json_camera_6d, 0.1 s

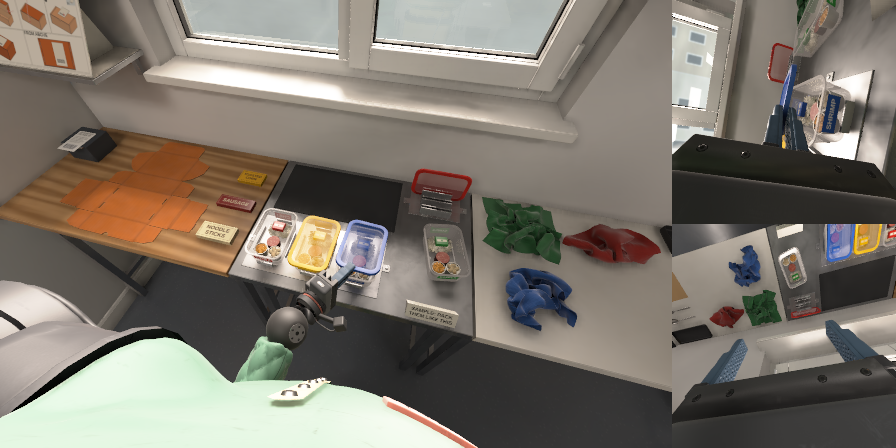R 403 -327 388, 0 60 80, -97 -20 16, 110. L 34 114 716, 66 -52 55, -6 69 72, 6. Head 15 53. Camera 1574, 0 -60 -80
{"right": {"position": [0.403, -0.327, 0.388], "rotation": [-0.258, 0.773, -0.580, -0.966, -0.205, 0.157], "gripper": 0.110}, "left": {"position": [0.034, 0.114, 0.716], "rotation": [0.750, 0.507, -0.425, -0.058, 0.689, 0.722], "gripper": 0.006}, "head": [0.261, 0.924]}

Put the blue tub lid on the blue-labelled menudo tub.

{"right": {"position": [0.403, -0.327, 0.388], "rotation": [-0.259, 0.773, -0.579, -0.966, -0.204, 0.159], "gripper": 0.110}, "left": {"position": [0.034, 0.119, 0.721], "rotation": [0.767, 0.473, -0.434, -0.040, 0.710, 0.703], "gripper": 0.004}, "head": [0.261, 0.923]}
